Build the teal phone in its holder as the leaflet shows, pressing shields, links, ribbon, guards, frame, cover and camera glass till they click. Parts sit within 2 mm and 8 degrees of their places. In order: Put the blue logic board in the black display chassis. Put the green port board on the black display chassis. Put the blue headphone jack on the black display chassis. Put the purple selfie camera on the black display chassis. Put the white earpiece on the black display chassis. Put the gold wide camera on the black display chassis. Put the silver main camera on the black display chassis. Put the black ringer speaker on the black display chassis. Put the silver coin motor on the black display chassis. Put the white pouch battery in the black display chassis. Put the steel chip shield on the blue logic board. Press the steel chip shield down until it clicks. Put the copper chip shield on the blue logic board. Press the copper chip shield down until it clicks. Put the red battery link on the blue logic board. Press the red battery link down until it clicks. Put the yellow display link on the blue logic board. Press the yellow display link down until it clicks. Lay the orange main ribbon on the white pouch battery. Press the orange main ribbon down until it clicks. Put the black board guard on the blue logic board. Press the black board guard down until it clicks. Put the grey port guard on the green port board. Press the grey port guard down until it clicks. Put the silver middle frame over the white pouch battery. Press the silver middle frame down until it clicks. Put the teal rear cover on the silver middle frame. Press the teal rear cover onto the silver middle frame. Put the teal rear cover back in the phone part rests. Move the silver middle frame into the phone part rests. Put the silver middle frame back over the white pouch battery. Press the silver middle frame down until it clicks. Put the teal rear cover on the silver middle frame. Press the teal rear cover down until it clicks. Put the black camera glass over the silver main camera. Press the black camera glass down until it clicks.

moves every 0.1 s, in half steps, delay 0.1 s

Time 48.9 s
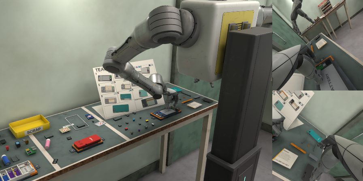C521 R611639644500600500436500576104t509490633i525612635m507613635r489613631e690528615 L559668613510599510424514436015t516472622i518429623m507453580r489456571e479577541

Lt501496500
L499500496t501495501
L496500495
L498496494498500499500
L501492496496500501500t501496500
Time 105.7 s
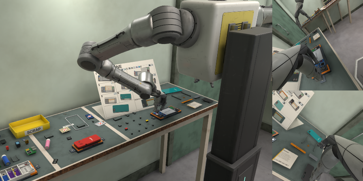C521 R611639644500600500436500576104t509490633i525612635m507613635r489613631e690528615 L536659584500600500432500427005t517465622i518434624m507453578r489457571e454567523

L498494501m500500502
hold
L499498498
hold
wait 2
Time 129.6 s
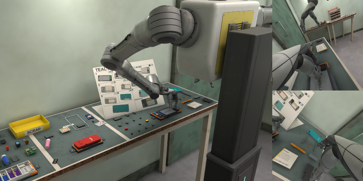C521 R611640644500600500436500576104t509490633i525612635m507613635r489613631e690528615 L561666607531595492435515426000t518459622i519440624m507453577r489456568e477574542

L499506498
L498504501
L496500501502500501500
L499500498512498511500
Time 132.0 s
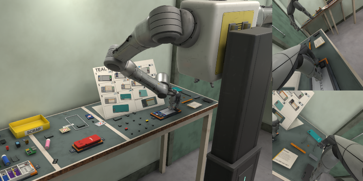C521 R611639644500600500436500576104t509490633i525612635m507613635r489613631e690528615 L561668607502600502432503427004t517464622i519435623m507453576r489456567e480575543

L498484499m499500504r500501504
L496474501498500501500t500498500i500501500m500500503r500501503
L494466502t500497499i500502499m500500501r500500501
L493464504498500501500t500498500i500501500m500499502r500500502
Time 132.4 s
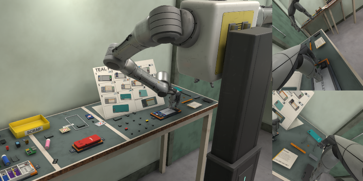C521 R611639644500600500436500576104t509490633i525612635m507613635r489613631e690528615 L560664608501600501432501427005t517465622i518434624m507453578r489456570e479571545

L494470506
L495478506499500502500
L496486501
hold
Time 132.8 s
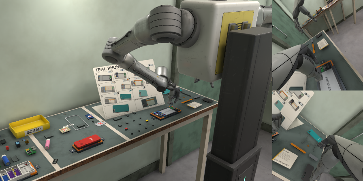C521 R611639644500600500436500576104t509490633i525612635m507613635r489613631e690528615 L559659609500600500432500427005t517464622i518434624m507453580r489457572e478566548

L499496498i500501500
hold
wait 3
Rr500491501
Rr499460495
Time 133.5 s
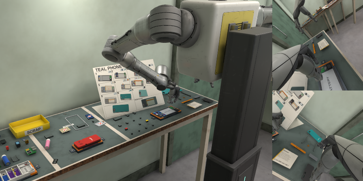C521 R611639644500600500436500576104t509490633i525612635m507613635r489611632e690528615 L559659609500600500432500427005t517464622i518434624m507453580r489457572e478565548

Ri501500500r500434467
Rr500443446
Rr502472451
Rr501494473
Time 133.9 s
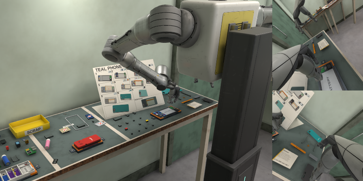C521 R611639644500600500436500576104t509490633i526612635m507613635r489543583e690528615 L559659609500600500432500427005t517464622i518434624m507453580r489457572e478565548

Rr501500490
Rr500500495
R495506491t501505501i500496501m500497500r500501497 L493492492t500503500i500497500
R488522481500498500500t501509501i500493501m500493500 L483480484500498500500i500496500
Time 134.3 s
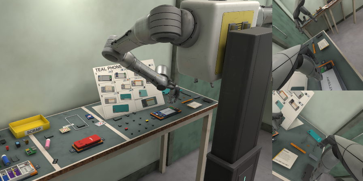C521 R611640644500600500436500576104t509491633i526611635m507612635r489543572e690529615 L559658609500600500432500427005t517465622i518434624m507453580r489457572e477565547

R477542467502496501500t502511500i500490500m500490500 L460474471
R470562457502496501500t502510500i500490500m500489500 L433480451500496500500t500502500e437482457
R469564453502496501500t501509500i500491499m500489500 L414488436500494500500e425488439
R474550462502496499500t500508500i500497500m500495500r500500499 L410494431500494500500e424490429
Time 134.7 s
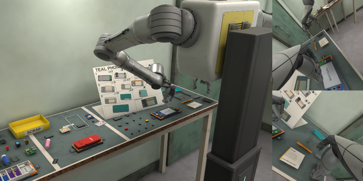C521 R605651637499600501433499575078t511504634i526598636m506599635r489543572e690545613 L547654601500600500434500425010t517468622i518430624m507453580r489457572e465562539

R484532474500496500500t502529498i499487500m500486499r500500497 L408494432499494498500e429488425
R492516486t500501500i500499500m500498500r500499500 L410494431499494498500e434484422
R496508493i500499500r500500501 L410494431498494501500
R498504494 L410494431498494501500
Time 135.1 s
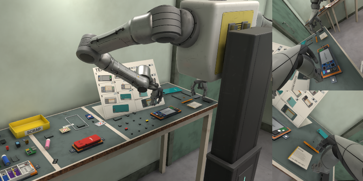C521 R603656633499600501432499573064t512513634i525593636m506593635r489543571e689551612 L528653588500600500438501422010t517468622i518430624m507453580r489457572e450560522

L411492433500494500500
R501500496 L409494434500494500500
Rt500499500 L409494434498494501500
L409494434498494501500
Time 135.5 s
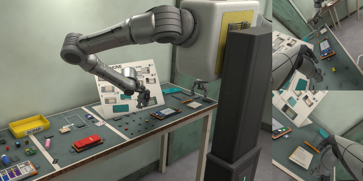C521 R603657633499600501432499573070t512508634i525594636m506595635r489543572e689552612 L509652575500600500441500419010t517468622i518430624m507453580r489457572e440555503

R499498498 L411494433500494500500
L411494433500494500500
L411492433500494500500
L410492431498494501500
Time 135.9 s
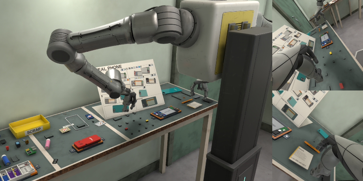C521 R602657633499600501432499574071t512508634i525594636m506595635r489543572e689552612 L490651562500600501445501417010t517468622i518430624m507453580r489457572e434549484

L410494431498494501500
L409494434500494500500
L409494434500492500500
L409492434500492500500
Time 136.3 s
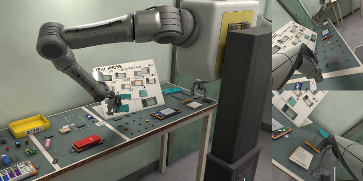C521 R602657633499600501432499574071t512508634i525594636m506595635r489543572e689552612 L471650548500600501449501414010t517468622i518430624m507453580r489457572e432541468

L411494433498494501500
L411494433498494501500
L424494444
L446496460500496500500
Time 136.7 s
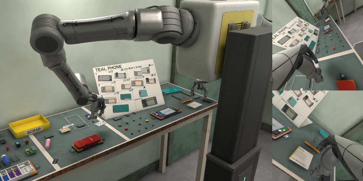C521 R602657633499600501432499574071t512508634i525594636m506595635r489543572e689552612 L453648536500600500452500412010t517468622i518430624m507453580r489457572e433533457

L470498476
L485498486
L492498494
hold
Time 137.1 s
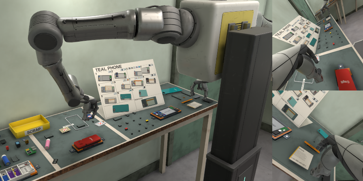C521 R602657633499600501432499574071t512508634i525594636m506595635r489543572e689552612 L448648532500600500453500412010t517468622i518430624m507453580r489457572e433532455

hold
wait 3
R503498497 L504498499
hold
hold
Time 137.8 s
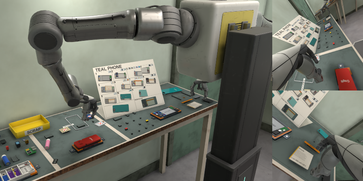C521 R603657633499600501432499574071t512508634i525594636m506595635r489543572e689552612 L448648533500600500453500412010t517468622i518430624m507453580r489457572e433532456

L501500498
hold
R499500498
R496508493
R492522486502500501500
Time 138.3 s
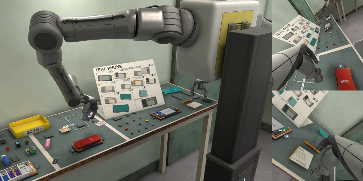C521 R602657632499600501432499573071t512508634i525594636m506595635r489543572e689553612 L448648533500600500453500412010t517468622i518430624m507453580r489457572e433532456

R486538481502498501500
R485546479 L501498498
R489538485
R496526493
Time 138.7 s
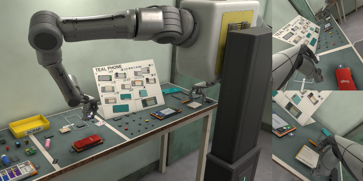C521 R599666629499600501432498573071t512508634i525594636m506595635r489543572e687563609 L448648532500600500453500412010t517468622i518430624m507453580r489457572e433532455

R501514498
R502506499e495502506
R502502499
hold
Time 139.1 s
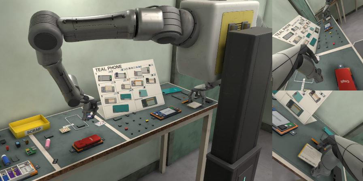C521 R599668629499600502432498573071t512508634i525594636m506595635r489543572e686564609 L448648532500600500453500411010t517468622i518430624m507453580r489457572e433532455

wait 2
Rt500503500i500498500m500497500
Rt501504500i500496500m500495500
hold
Rt501504500i500496500m500495500
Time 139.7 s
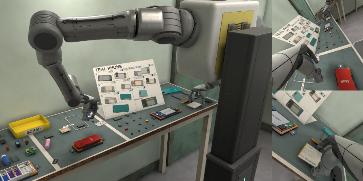C521 R599668629499600502432498573064t512511634i525591636m506591635r489543572e686564609 L448648532500600500453500412010t517468622i518430624m507453580r489457572e433532455

Rt501504500i500496500m500495500
Rt501504500i500496500m500495500
Rt500499500i500495500m501500500
Rt500502500i500499500m500499500
Rt500508499i500499499m500497499r500500498
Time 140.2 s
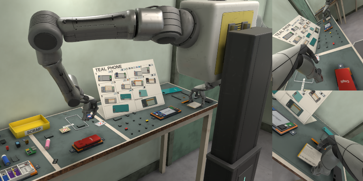C521 R599668629499600502432498573060t512511634i526587636m507588636r489543572e686564609 L448648532500600500453500412010t517468622i518430624m507453580r489457572e433532455

Rt501513499i500497499m500495499r500500497
R501496498t501511499r500500497
R501494498t501511499i499494500m500493499r500500497
R501488498t500510499r500500497
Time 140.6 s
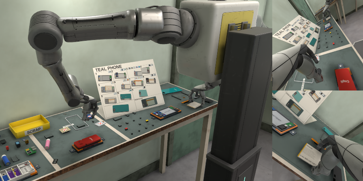C521 R599668629499600502432498573058t513513634i526588635m507588635r489544569e687564609 L448648532500600500453500412010t517468622i518430624m507453580r489457572e433532455

R499484498t500510499r500500497
R500476500t500511499r500500497
R502470499t501511499m500494499r500501497
R491466492502500499500t500511499r500501497
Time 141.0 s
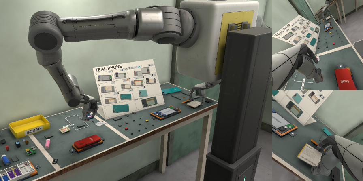C521 R599664629499600502432498573058t512513634i525587635m507587635r489544565e687560610 L448648532500600500453500412010t517468622i518430624m507453580r489457572e433532455

R471468480503500497500t500511499r500501497
R448474468503502497500t500511499
R430486455503502497500t500511499r500501498e458556513
R417494448505504496500t500511499e446580508
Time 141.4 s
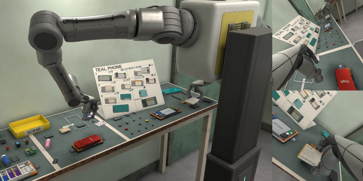C521 R592659625500600503432498574058t512513634i525587635m507587635r489545561e683565612 L448648532500600500453500411010t517468622i518430624m507453580r489457572e433532455

R413498447505504496500t500511499r500502499e438590502
R415498447505502496500t500511499e432592496
R415498447505502496500t500511499e424590492
R415498447506502498500t500511499e417588488
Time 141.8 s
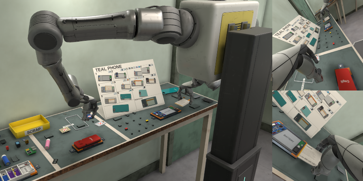C521 R574658615503600507434497575058t512513634i525587635m507587635r489547560e669584612 L448648532500600500453500412010t517468622i518430624m507453580r489457572e433532455

R415498447504504499500t500511499e411584483
R427500453503502497500t500511499e419570483
R445500464503502497500t500511499e437550484
R468502478t500511499e459530489
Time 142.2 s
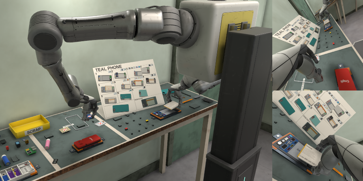C521 R557659605506599510435496576058t512513634i525587635m507587635r489547560e653598609 L448648532500600500453500412010t517468622i518430624m507453580r489457572e433532455

R486506488t500511499e477516494
R494506495t500511499
R500504500t500511499
Rt500511499
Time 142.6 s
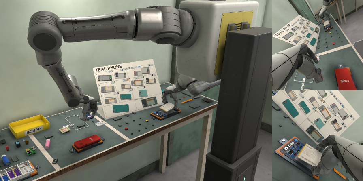C521 R554660603506599510436496576058t512513634i525587635m507587635r489547560e650601608 L448648532500600500453500412010t517468622i518430624m507453580r489457572e433532455

Rt500511499
Rt500511499
Rt500511499i500495500
Rt500511499
R502500499t500511499
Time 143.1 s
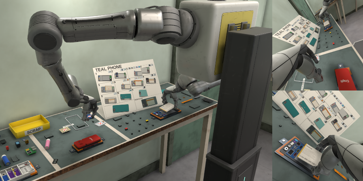C521 R554660603506599510436496576058t512513634i526587636m507587635r489547560e651601608 L448648532500600500453500412010t517468622i518430624m507453580r489457572e433532455

Rt500511499
Rt500511499
Rt500511499
R504502499t500511499
R505510503500502500500t500511499
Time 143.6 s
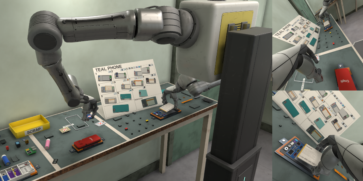C521 R554660603506599510436496576058t512513634i526587636m507587635r489547560e651601608 L448648532500600500453500412010t517468622i518430624m507453580r489457572e433532455

R507516502t500511499
R504516501501502502500t500511499
R502512499t500511499
R502506499t500511499
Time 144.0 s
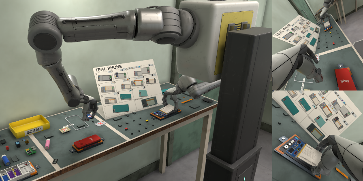C521 R555664603506599510437495577058t512513634i526587636m507587635r489547560e651602606 L448648532500600500453500412010t517468622i518430624m507453580r489457572e433532455

R503502497t500511499
R505502496t500511499
R503502497499500498500t500511499
R501500498497500497500t500511499
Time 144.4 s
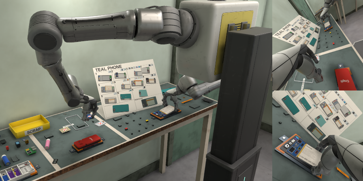C521 R555664603506599510437496577058t512513634i526587636m507587635r489547560e651602606 L448648532500600500453500412010t517468622i518430624m507453580r489457572e433532455

R499498498497500497500t500511499
R497498497498500499500t500511499
R497500497t500511499
Rt500511499
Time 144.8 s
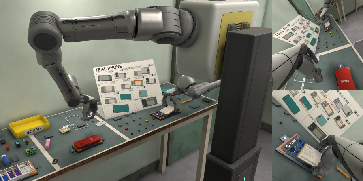C521 R554665602507599508437498577058t512513634i526587636m507587635r489547560e650602606 L448648532500600500453500412010t517468622i518430624m507453580r489457572e433532455

Rt500506500i500498500m500497500
R501498498t500501500i500501500m500499500
Rt500499500m500501500
Ri500501500
Rt500499500i500501500m500501500
Rt500499500i500501500m500501500
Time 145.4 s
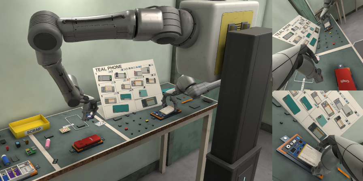C521 R554665602507599509437498577061t512511634i526588636m507589636r489547560e650602606 L448648532500600500453500412010t517468622i518430624m507453580r489457572e433532455

Rt499496500i500504500m500504500
Rt500497500i500504500r500498504
Rr500497507
Rr500497507
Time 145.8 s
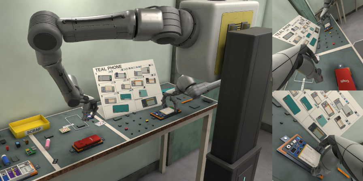C521 R554664602507599508437498577067t512509634i526592636m507592636r489546562e650602606 L448648532500600500453500412010t517468622i518430624m507453580r489457572e433532455

R502494501m500501500r500499506
R502486501497500503500r500500504
R507478504495500506500r500500503
R518476511494500506500e525472520
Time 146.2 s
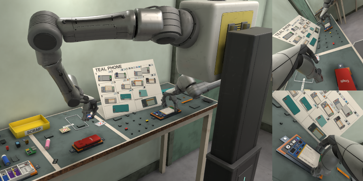C521 R554662603506600507437498577068t512508634i526593636m507593635r489544570e651601607 L448648532500600500453500412010t517468622i518430624m507453580r489457572e433532455

R526478517492500507500
R529484520492500507500r500500501
R526490517494500506500
R519494513495500504500
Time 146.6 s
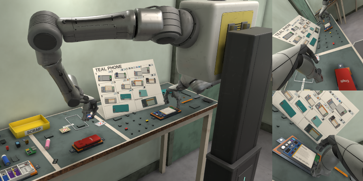C521 R559659606502600502437499577068t512508634i526593636m507593635r489544571e659594610 L448648532500600500453500412010t517468622i518430624m507453580r489457572e433532455

R511496507
hold
R502498499
hold
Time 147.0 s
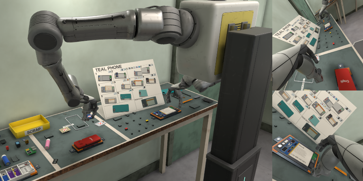C521 R560658607500600500437500577068t512508634i526593636m507593635r489544572e661593610 L448648532500600500453500412010t517468622i518430624m507453580r489457572e433532455

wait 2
Ri500501500m500499500
Rt499496501i497506501m499487496
Rt498489501i494513500m498464478
Rt498484500i493516499m499458458
Rt498486499i493513498m501470455
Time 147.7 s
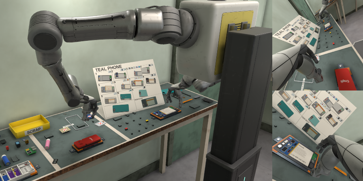C521 R560658607501600500437500577068t510501635i522602636m505567623r489544572e661593610 L448648532500600500453500412010t517468622i518430624m507453580r489457572e433532455

hold
Rm501497488
Rm500499494
Rm500500495
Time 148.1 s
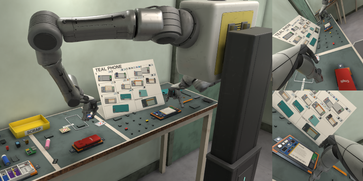C521 R560658607501600500437500577073t509490633i516610635m507547584r489544572e661593610 L448648532500600500453500412010t517468622i518430624m507453580r489457572e433532455

Lt500497500i499496501m500501501
Lt503482502i498475506m499498518r500501507
Lt508454497i501446501m497471548r498493533
Lt511439485i509427484m496415548r495450557
